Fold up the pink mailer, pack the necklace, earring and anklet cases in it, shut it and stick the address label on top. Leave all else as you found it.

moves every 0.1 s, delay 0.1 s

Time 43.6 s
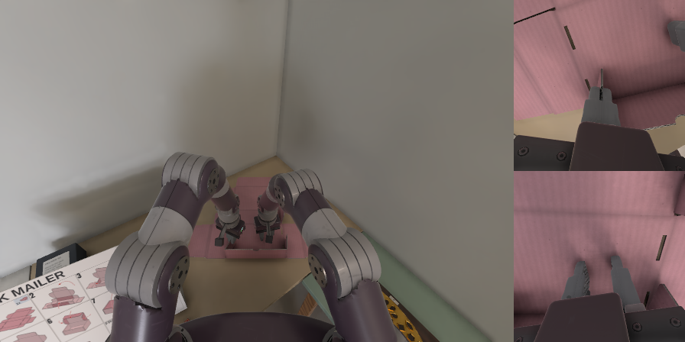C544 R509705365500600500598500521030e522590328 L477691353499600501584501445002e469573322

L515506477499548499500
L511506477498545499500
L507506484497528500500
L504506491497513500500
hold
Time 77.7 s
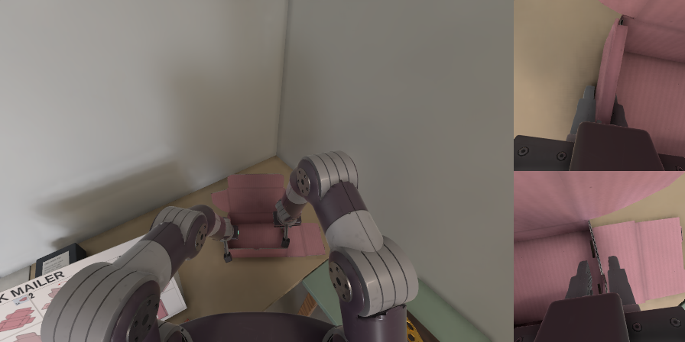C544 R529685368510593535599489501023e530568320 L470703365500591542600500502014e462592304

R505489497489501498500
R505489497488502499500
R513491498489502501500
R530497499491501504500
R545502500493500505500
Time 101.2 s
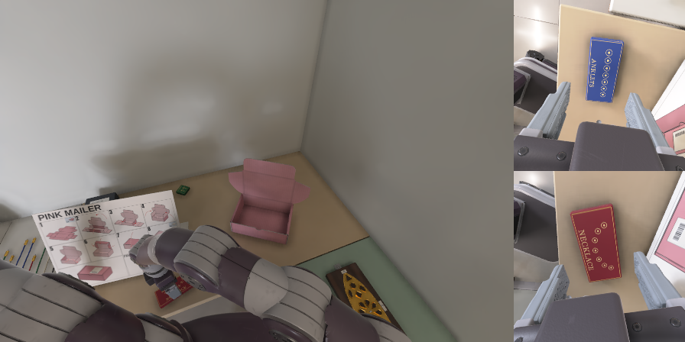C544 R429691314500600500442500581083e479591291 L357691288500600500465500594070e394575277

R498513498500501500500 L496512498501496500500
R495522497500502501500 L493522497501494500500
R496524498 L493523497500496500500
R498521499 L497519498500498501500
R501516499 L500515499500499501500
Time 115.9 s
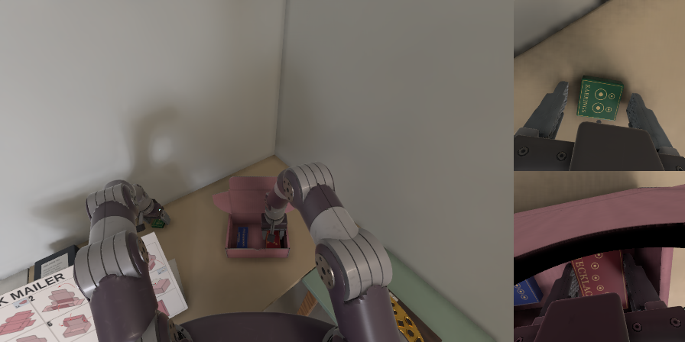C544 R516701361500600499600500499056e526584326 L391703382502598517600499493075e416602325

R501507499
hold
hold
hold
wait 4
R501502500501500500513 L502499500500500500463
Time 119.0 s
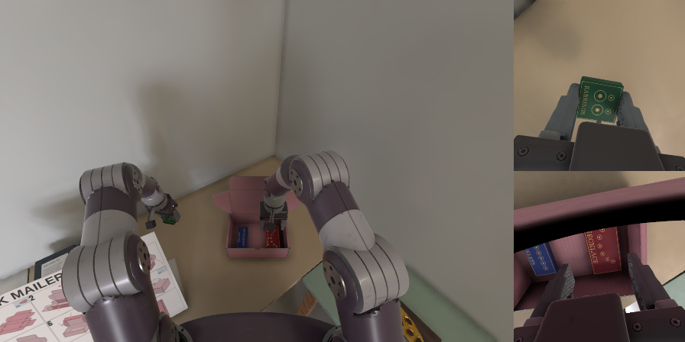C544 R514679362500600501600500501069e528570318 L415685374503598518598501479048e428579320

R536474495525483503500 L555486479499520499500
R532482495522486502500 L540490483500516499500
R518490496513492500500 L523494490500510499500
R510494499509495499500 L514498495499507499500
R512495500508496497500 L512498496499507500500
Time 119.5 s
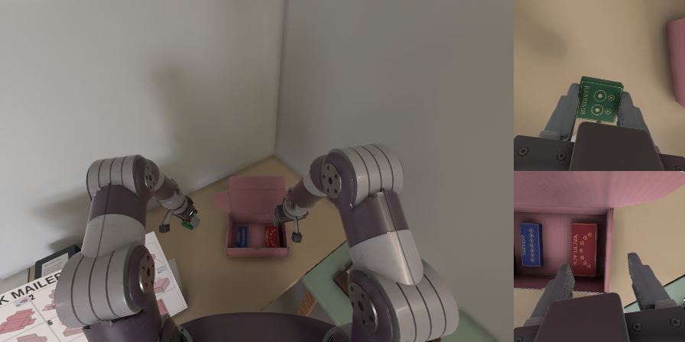C544 R526669361493595532598499522069e536556306 L435680367508598516589501453048e439569316

R514494499508497497500 L513497494500507500500
R514494498509497498500 L515496493500507500500
R513493497509497498500 L515495493500507500500
R512493498508497497500 L514497494500507500500
R519490499514494494500 L524497493500512499500
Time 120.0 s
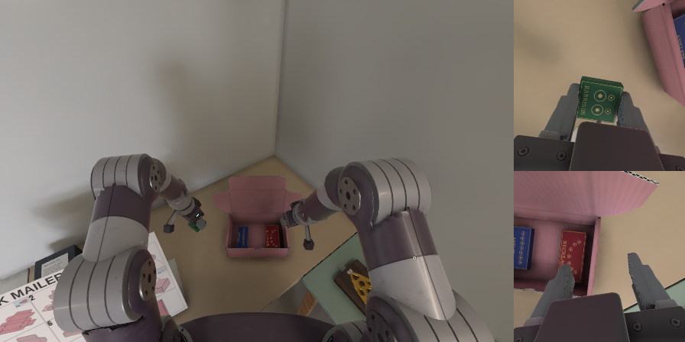C544 R533666360494588546596492528069e541555297 L443679364509599514581501442048e443567314

R535484498525491489500 L543496491500521499500
R545479495533490483500 L557496490500527500500
R549476494534492477500 L562498492500529500500
R533480500524491483500 L562500496500530499500
R505488511505484499500 L561501498500530499500
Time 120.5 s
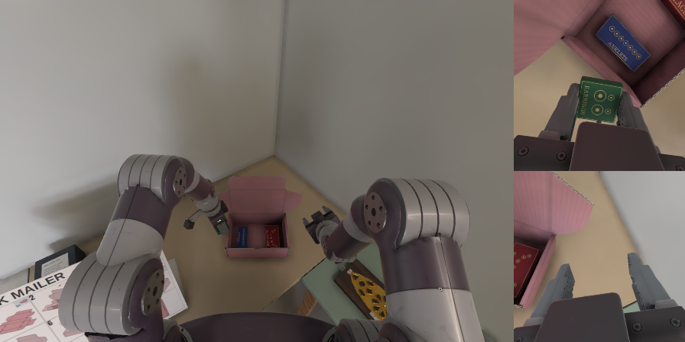C544 R553656359503556582582451530069e548557290 L469678360514599509548501412048e455566313

R488492518492478510500 L560502499500530499500
R485493518487476513500 L560502499499530498500
R485492516486475513500 L547501498500523498500
R486492515486475513500 L522500498500511499500
R487492515487475512500
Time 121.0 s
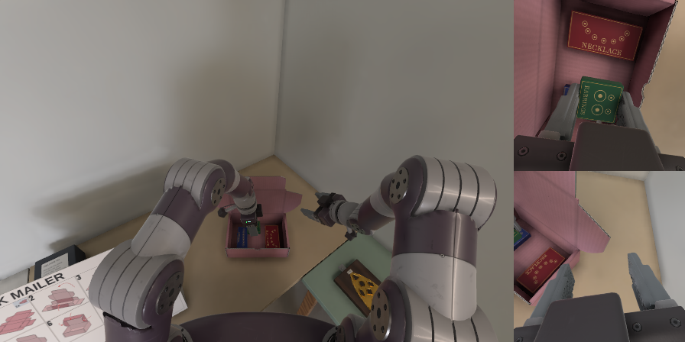C544 R547651368460564566568473568069e558554295 L498679359516599500501500400048e471571315

R487492515488474511500
R487493514489472509500 L499499499
R489494514491471506500
R491495515494471504500
R491497515497470502500
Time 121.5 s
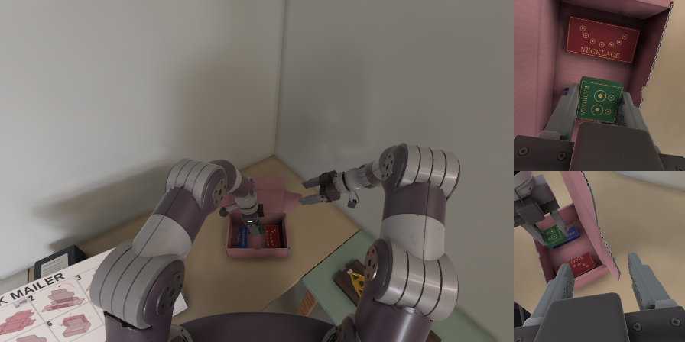C544 R541648377427565522526498596069e566562313 L499679359517599500500500400048e472572315

R493498511499477501500
R496499505500489500500
R498499500501498500500
Re500498504
Re500499504
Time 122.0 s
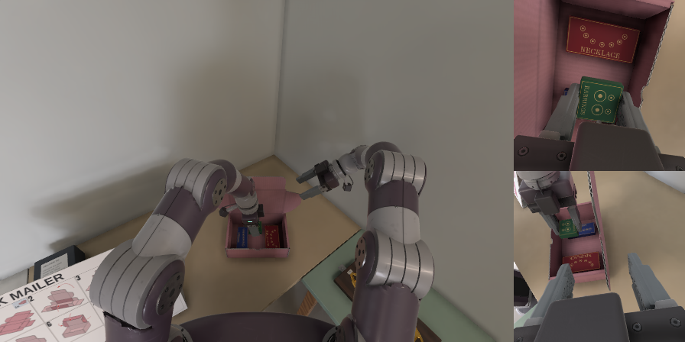C544 R539648380424564500500500600069e566574324 L499679359517599500500500400048e472571314

hold
hold
hold
hold
hold
R497498498 L498499499
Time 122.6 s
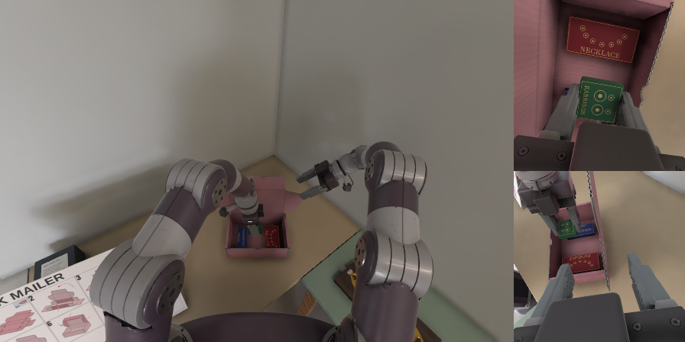C544 R539648381423564500500499600069e566574324 L499679359517599500500500400048e472572315

L497499499
hold
hold
hold
R499499499500500500471 L501516499
L503532498501500499500
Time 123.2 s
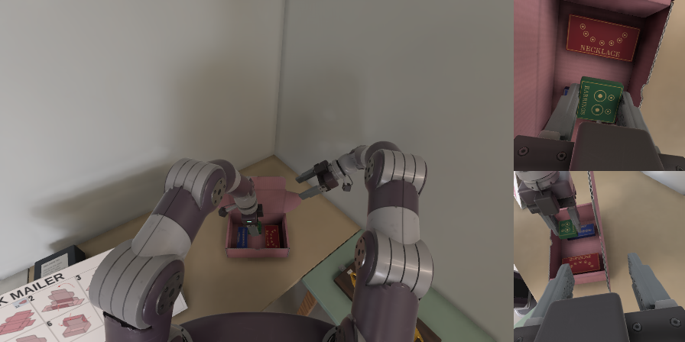C544 R539647381423564500500499600069e566573324 L498679359517599500500500400048e472571315

L502537499
L500535499
L499529499
L499523499
R500499498 L498518498
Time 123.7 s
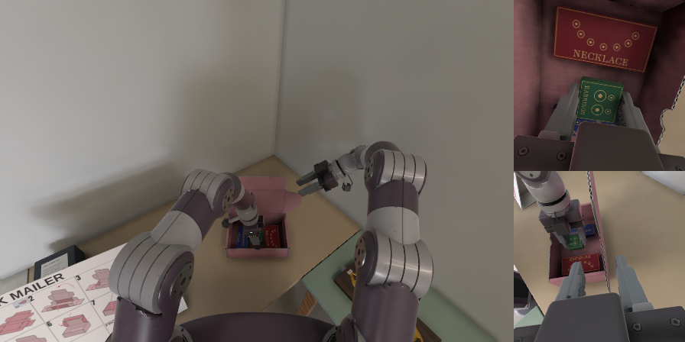C544 R539648381423564500500499600040e566573324 L499697359518598500500500400048e474584320

L499513499
L499507499500500500500
hold
hold
L499500499500500500513
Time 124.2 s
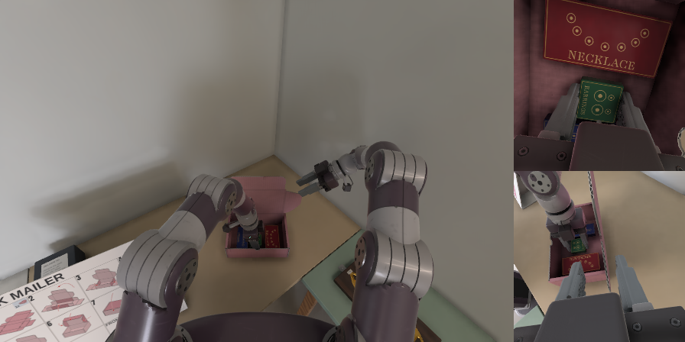C544 R539648380423564500500499600040e566573324 L499704359517598500500500400048e475589322

hold
hold
hold
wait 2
L500479499
L500460499
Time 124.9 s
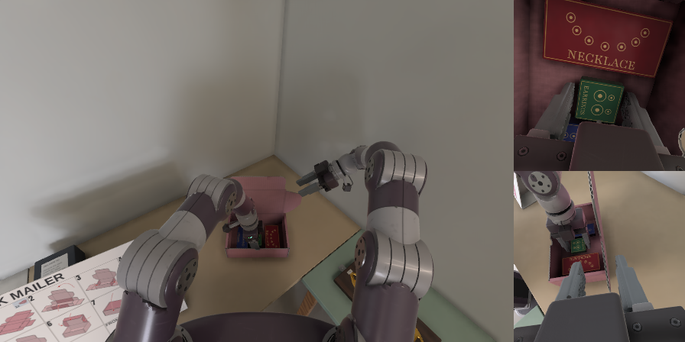C544 R539648380423564500500499600040e566573324 L499704359517598500500500400061e475589322

L499453499
L499454499
L499454499
L498455499500500501500
L490462498503497508500
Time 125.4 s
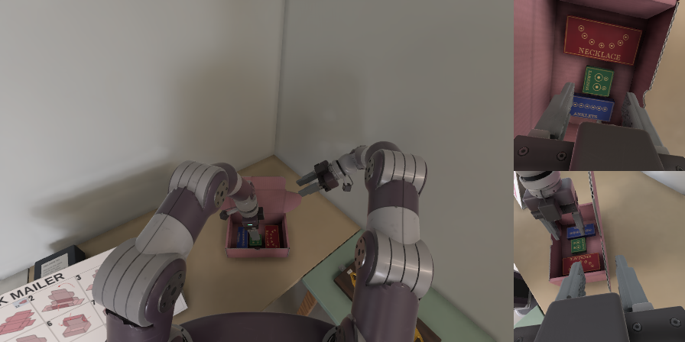C544 R539648381423564500500500600040e566573324 L499680359518598501500501400061e472572315

L481468498508492513500
L474467498516482503500
L470463499523472491500
L467462497526469484500
L467462498526469482500
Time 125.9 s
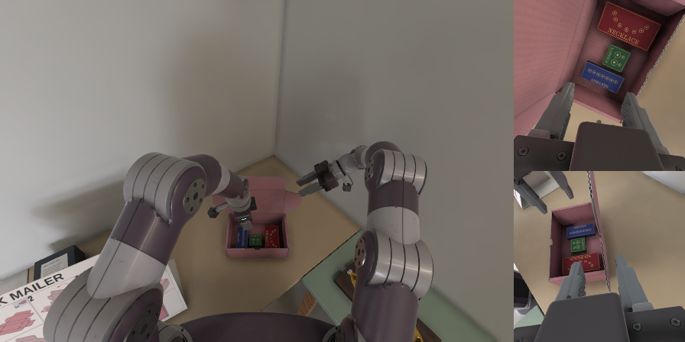C544 R539648380423564500500500600040e566573324 L488661358511596527527523407061e465555297

Re500502501 L468463499525471480500e481479465
Re500502500 L469464499525473478500e486480477
L469464499526474477500
R499500499 L469464501525477477500
R498505499 L478473510515493480500
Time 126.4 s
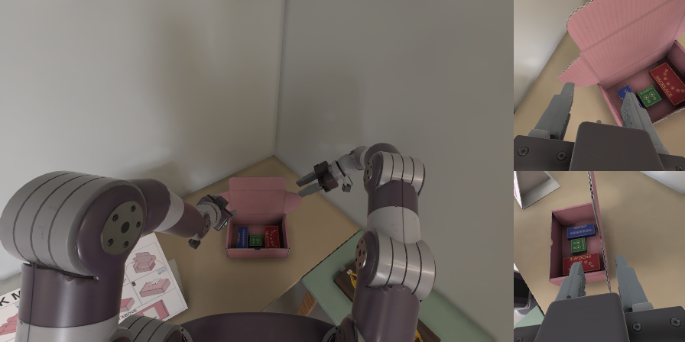C544 R539648381423564500500500600040e566575324 L471641358516564576581535453061e455545278

R498511501 L488486521503511486500
R498515503 L491494527497519489500
R498519502 L492495529496524488500
R498521501 L492495529497528486500
R498523499 L493498524499531484500
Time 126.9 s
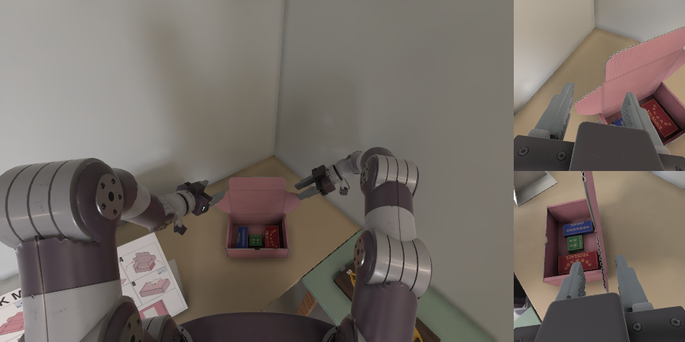C544 R538655382423564500500500600040e566579326 L464632370545549574580514442061e445547288

R498523499 L498503519501532482500
R499524499500500500500 L502507514504532480500
R500525499 L505509510507532479500
R500519499 L507511507508531479500
R500508499 L508512505508531478500
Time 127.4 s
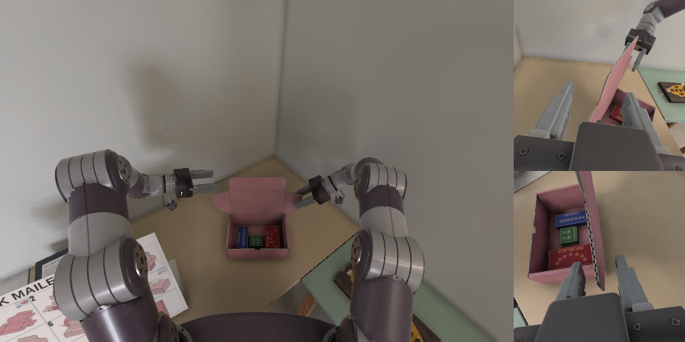C544 R538669382423564500500500600040e567588330 L463635380592524532534496406061e428571317

L506510501507524482500
L504505498504511491500
hold
hold
L502499500501499499500
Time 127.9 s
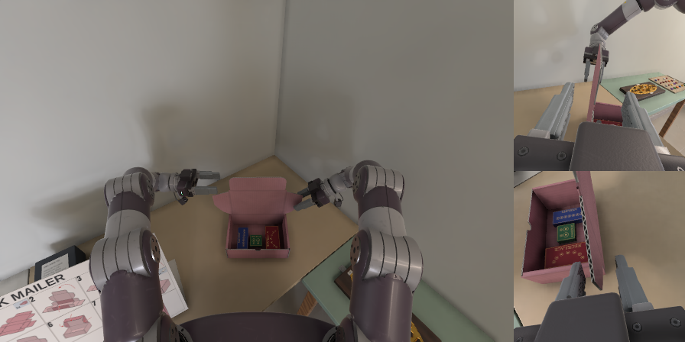C544 R538671381423564500500500600040e567590329 L465639380600500499499500400061e425596330

hold
hold
hold
hold
R501499499 L501499498
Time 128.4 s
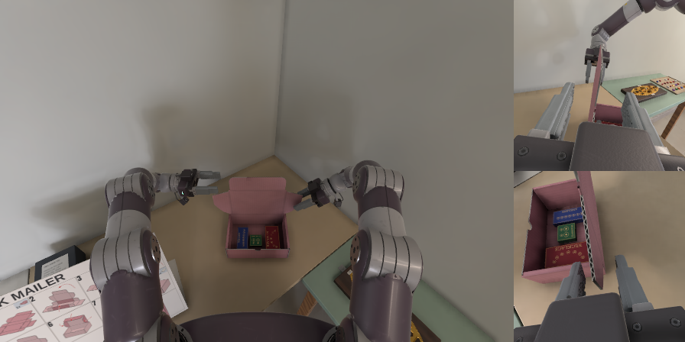C544 R538671382423564500500500600040e567590330 L465639381600500500500501400061e425596330

hold
L501499499
hold
hold
R500499499500500500460 L512499498500500500469
L524499498
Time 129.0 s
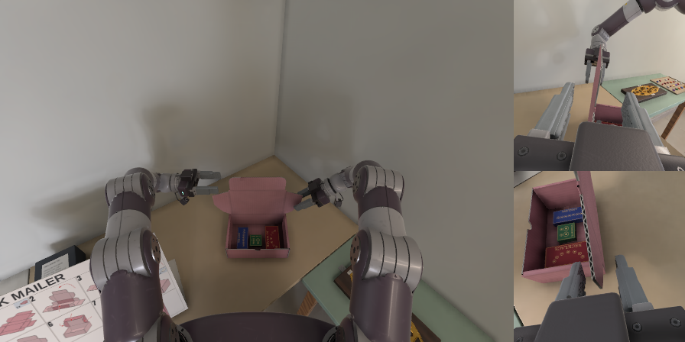C544 R538671382423564500500500600040e567590330 L466639381600500500500501400061e426596330

L528499499500500501500
L526500499
L515499499
L505499499
hold
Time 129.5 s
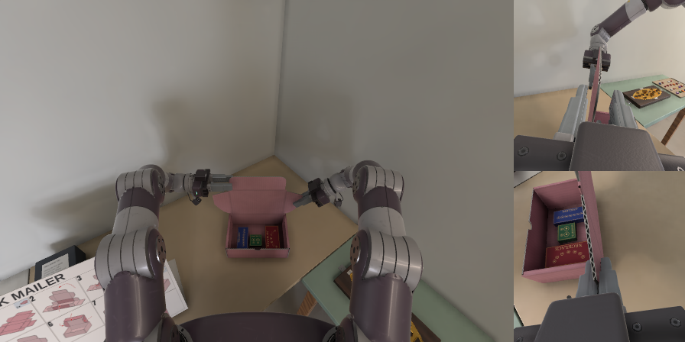C544 R538671382423564500500500600006e567590330 L478639381600500500500501400030e432593331

hold
hold
L500499499500500500470
hold
hold
hold
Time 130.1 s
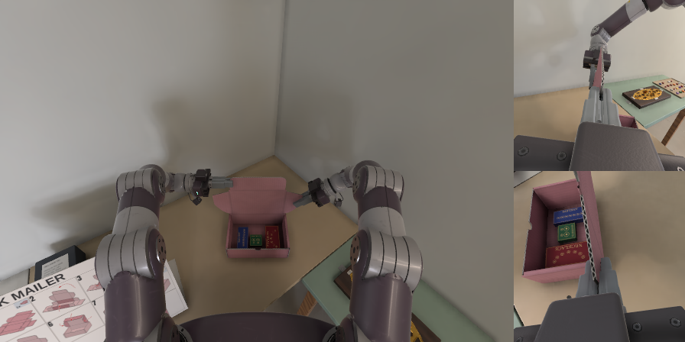C544 R538671382423564500500500600006e567590330 L478639381600500500500501400002e432593331

hold
L499499498503500500500
L499499496507499500500
L499499493516499500500
L499500490526500500500
L499503487535500500500
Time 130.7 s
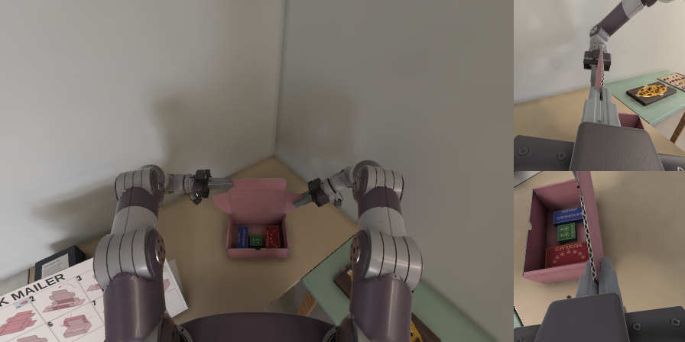C544 R538671382423564500500500600006e567590330 L478639379600500500500513401002e432592331

L499505486542500500500
L499509486547500500500
L499512487550500500500
R501499498 L500514490551500500500
L500516493551499500500
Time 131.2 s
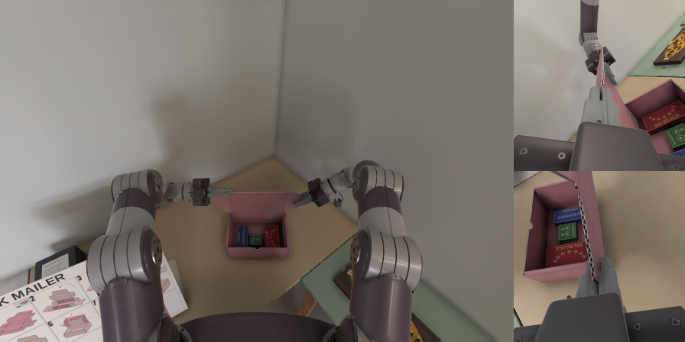C544 R538671382423564500500500600006e567590330 L478643372600500500500580440002e432592329

L500517496551499500500
L499517499550498500500
L499516502549498500500
L500515505548498500500
L500512507545498500500
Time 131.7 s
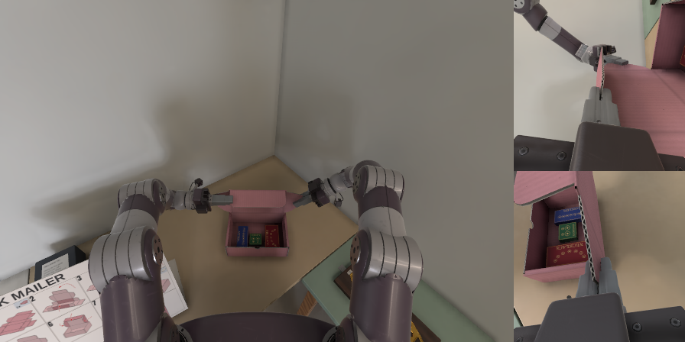C544 R538671382424564501500499600006e567590330 L478653371600500499501595531002e432601329

L500510508540498500500
L499505505524498499500
L499500500505498499500
L499492494480499499500
L499486490460499499500
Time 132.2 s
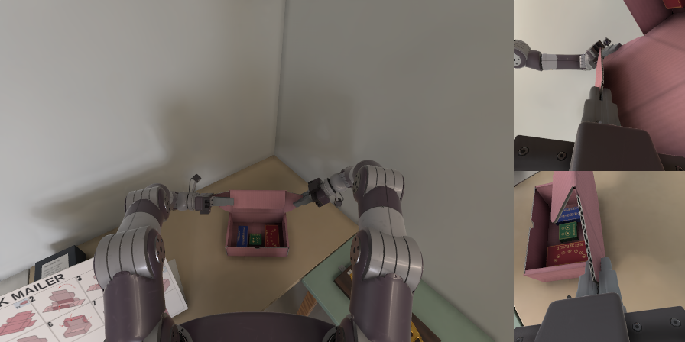C544 R538671382424565500500500600006e567590330 L478658374600501499500566575002e432607329

L500482491451499499500
L499480494448499498500
L499480497447499498500
L499481500451499499500
L499488500470499499500
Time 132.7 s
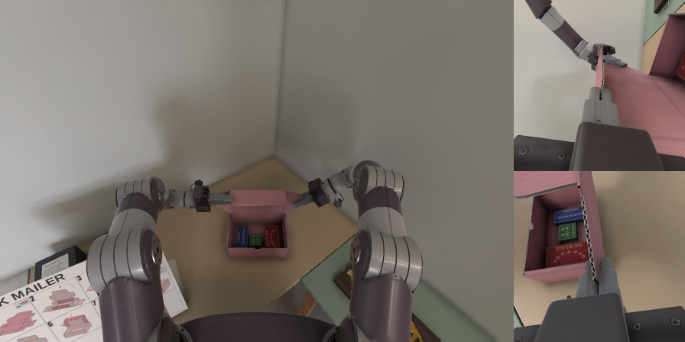C544 R538671382423564500500500600006e567590330 L478649371600501500499600496002e432596328

L499495499489499499500
hold
hold
L499499499500500499538
hold
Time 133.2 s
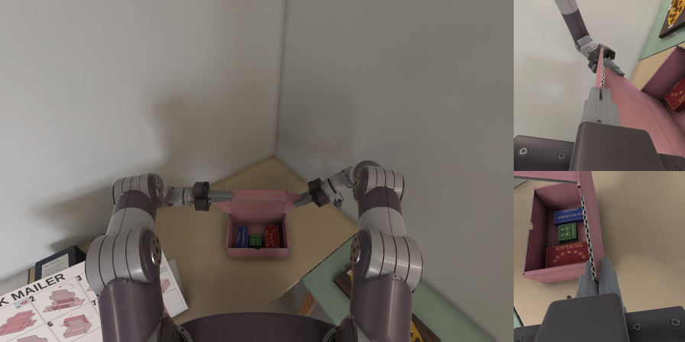C544 R538671382423564500500500600006e567590330 L478647371600500500500595469002e432594328

hold
hold
L497499499
L479499499499499500500
L461500499496498501500
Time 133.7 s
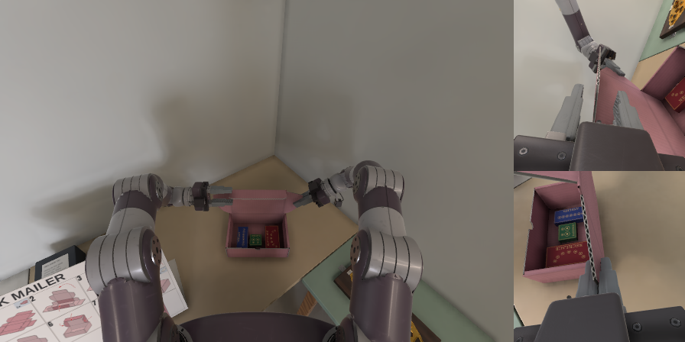C544 R538671382423564500500500600006e568590330 L477647371600500500500595469040e431595328

L460503500486494505500
L470506503476488508500
L480507503472486510500
L485508503471486511500
L488509503471485511500
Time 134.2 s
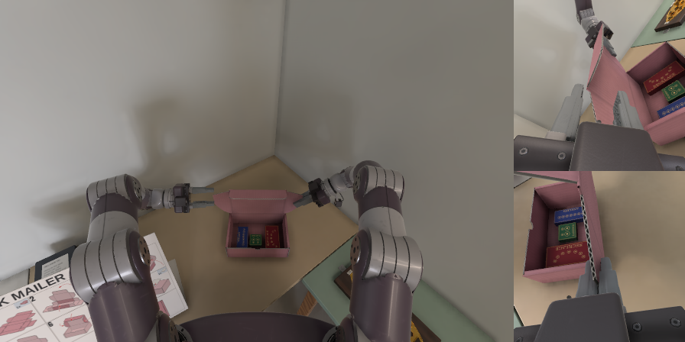C544 R538671382423564500500500600006e568590330 L460649372598512514498581441040e422590323

L489509502471485511500
L490509502471486511500
L490509502470487511500
L491511503470488511500
L492512505471491512500
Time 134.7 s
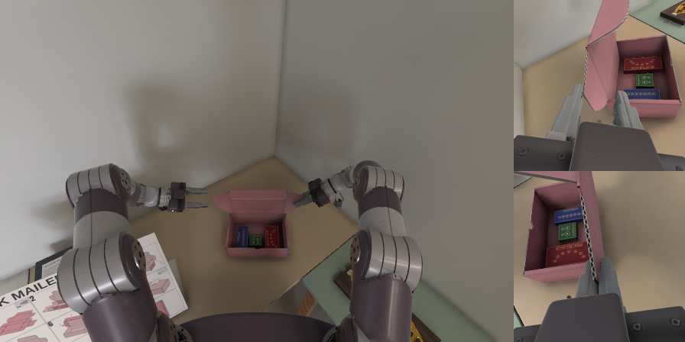C544 R538671382423564500500500600006e568590330 L453655374587543524508536407040e423578319

L498515512476502511500
L504517518483512509500
L505512513491510506500
L503504503497504502500
hold
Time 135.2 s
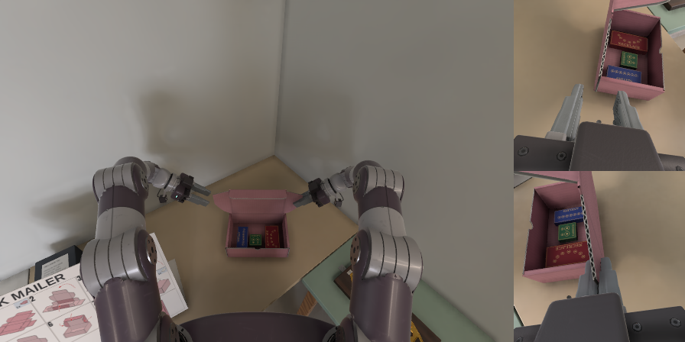C544 R538671381423564500500500600006e568590330 L453663381577564501501500400040e427586327

hold
L510506499501500502490
L521514501501501505500
L525517501501501506500
L523515499501500505500
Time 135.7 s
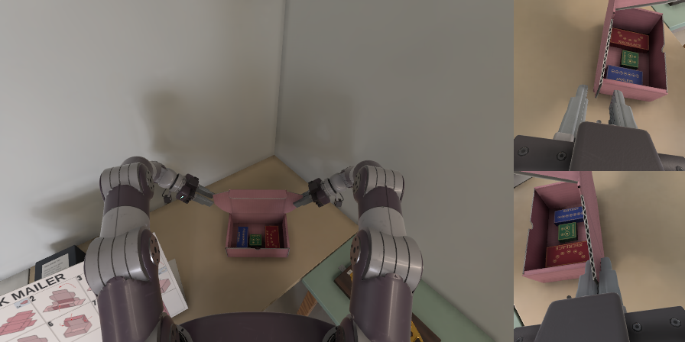C544 R538671382423564500500500600006e568590330 L457666381574567500500500400030e430586328

L513508499501500503500
hold
hold
L500499499
L500499499500500500470
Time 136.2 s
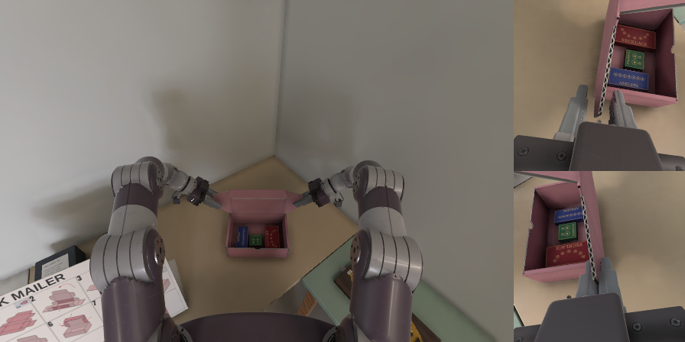C544 R538671382423564500500500600006e568590330 L463670381571570500499501400030e434586329

hold
hold
hold
hold
R501499499500502500500 L500500498499498501500
R502499498500507500500 L500500497499494501500
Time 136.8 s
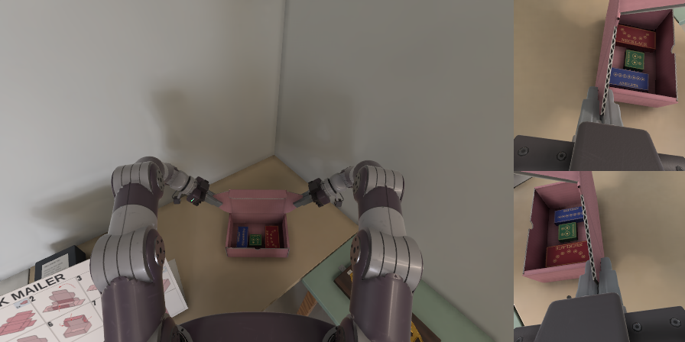C544 R538671382423564500500500600006e567590330 L463670381571570500499501400006e434586329

R501499494501517500500 L501500493500484501500
R500499490501527500500 L502500489500473500500
R497499487500534500500 L504500486500466500500
R494499487499537500500 L506500486500463501500
R492499487499538500500 L508500487499463501500
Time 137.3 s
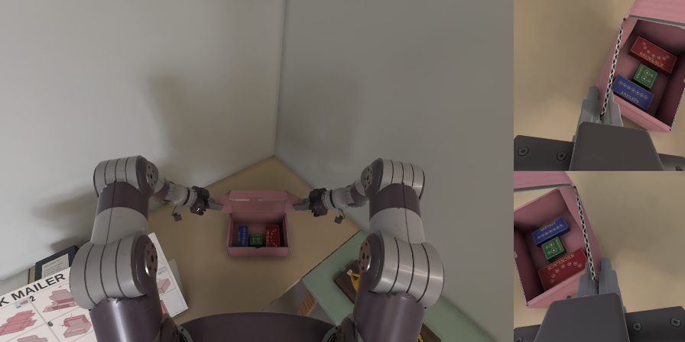C544 R538671378431563535545499589006e567578322 L464670377564570532544501410006e436575321

R490500488500538500500 L510500487499463500500
R489500490500537500500 L511500489499463500500
R489500491499535500500 L511500491499465500500
R489500494499532500500 L511500493500468500500
R490500496500530500500 L511500495500470500500
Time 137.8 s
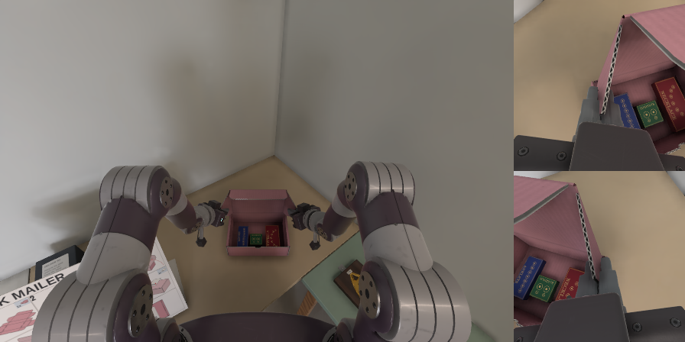C544 R533671373471564571593500538006e551568311 L469671373527571565592501461006e451567307

R490499497502529500500e478500496 L511500497501471499500e529505484
R490499497503529500500e459504495 L512500497503472499500
R491501496507525500500 L509502494507477499500
R495504493515513500500 L503505491514488500500
R499508490521503500500 L500509489521497500500
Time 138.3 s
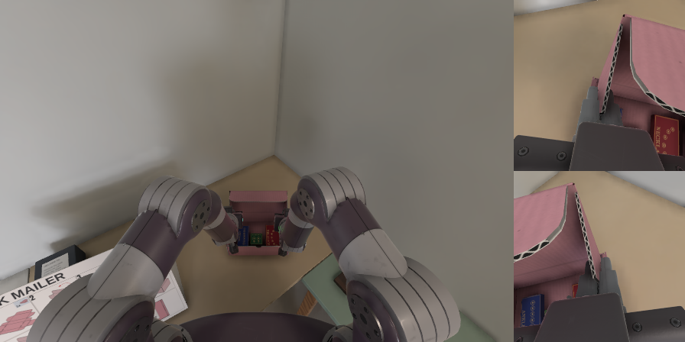C544 R527672371508558581599501490006e530570307 L475671370494565576600499508006e468569301

R500510488525500500500 L500511488525499500500
R499512489527500499500 L500513489527499500500
R499513491528500499500 L499514490528500500500
R500511492523500500500 L499512491523500500500
R500505494512500500500 L500506493e509529506
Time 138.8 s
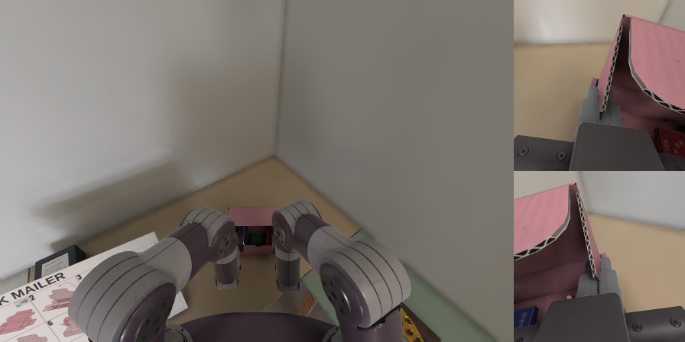C544 R527679365508515598599505491006e520598311 L475678365494524597600495507006e475593303

L500501496503499500500e505508505
R500498498501501501500 Le501502502
R500499499
hold
R500499500500501500540
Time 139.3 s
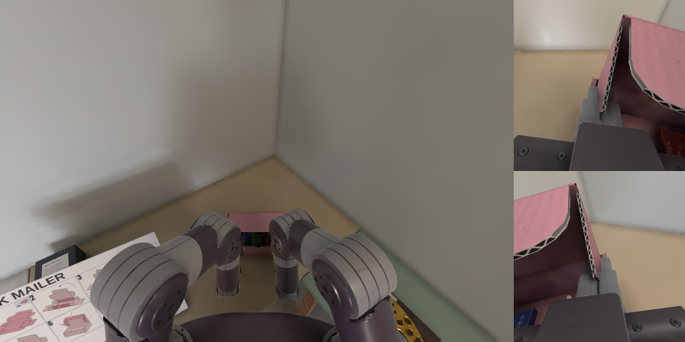C544 R527680364508509599599506491006e519606311 L475679364494518598600494507006e478600305

R500499500501501500540
R500498500501500500540
R500499499500500500521 L500499499501500500500
hold
hold
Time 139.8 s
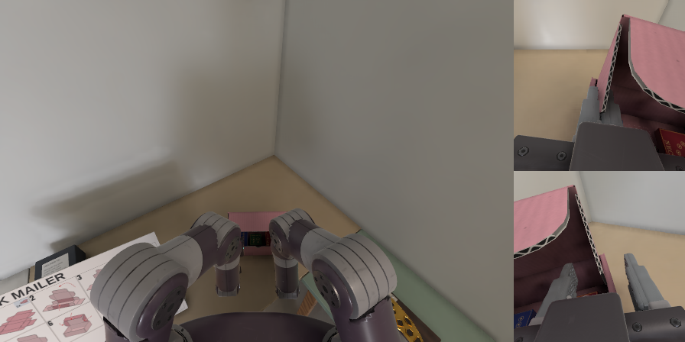C544 R527680364508509599599506491060e519606311 L475679364494518598600494507006e478600305

R502498492500494500500
R506497475500481500500
R511497466499472499500e572502506
R517494474499472499500
R520491484500474498500
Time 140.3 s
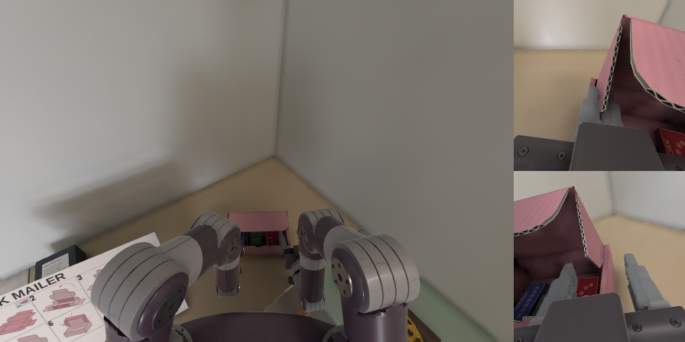C544 R531680355480511597598505519060e536607313 L475680364494518598600494507006e478601305

R523486492500474491500
R528480500499474482500
R526475503495475477500
R519470503490476476500
R506465501484478478500
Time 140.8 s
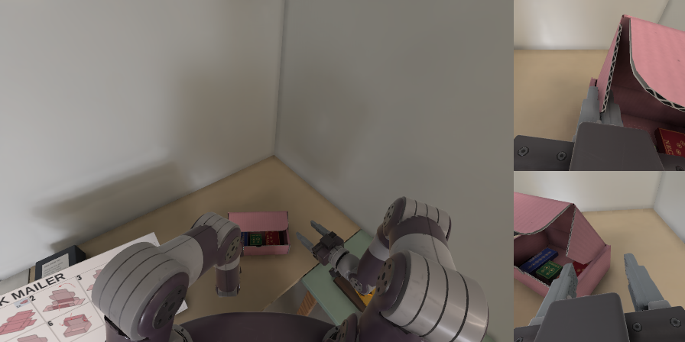C544 R544670354444528578577484561060e573588305 L474680364494518598600494508006e477601305

R492460498478481481500
R477461498477482484500
R465468500480481486500
R457479503486480489500
R451490505492479494500 L500499500
